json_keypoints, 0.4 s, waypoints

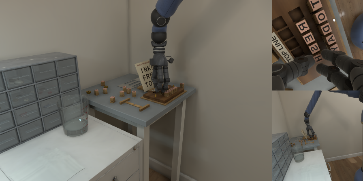R -11 -932 50, 8 22 -97, -1 98 22, 5, tips 0 -16 177, 15 16 179, -15 8 176. Base. Camera 445 -89 409, -34 -87 -36, -93 37 -1
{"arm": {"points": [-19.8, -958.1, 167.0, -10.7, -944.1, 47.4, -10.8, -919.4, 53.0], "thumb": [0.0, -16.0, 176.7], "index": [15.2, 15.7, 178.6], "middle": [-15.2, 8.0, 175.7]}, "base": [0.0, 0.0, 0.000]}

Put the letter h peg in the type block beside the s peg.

{"arm": {"points": [-19.7, -957.9, 166.2, -10.7, -948.5, 45.7, -10.8, -914.5, 53.4], "thumb": [0.0, -20.0, 175.9], "index": [15.2, 19.6, 177.8], "middle": [-15.2, 14.0, 175.7]}}
